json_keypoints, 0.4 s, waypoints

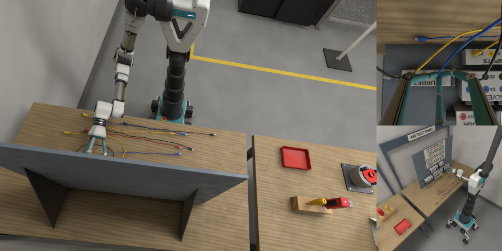R 682 -335 917, 97 0 -26, 13 86 49, 2, tips 0 -9 200, 9 3 196, -3 1 194. Base. Camera 911 23 1964, -45 7 -89, -10 99 13
{"arm": {"points": [565.8, -335.6, 947.9, 680.2, -344.6, 911.2, 683.0, -325.5, 921.9], "thumb": [0.0, -9.3, 199.5], "index": [9.4, 2.8, 195.6], "middle": [-2.8, 1.5, 193.7]}, "base": [0.0, 0.0, 0.000]}

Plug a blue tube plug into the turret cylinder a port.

{"arm": {"points": [584.2, -331.1, 954.8, 699.1, -341.2, 919.0, 702.0, -318.5, 931.8], "thumb": [0.0, 5.1, 195.1], "index": [-11.4, -2.3, 188.3], "middle": [9.8, -4.8, 189.7]}, "base": [-0.2, 0.0, 0.000]}
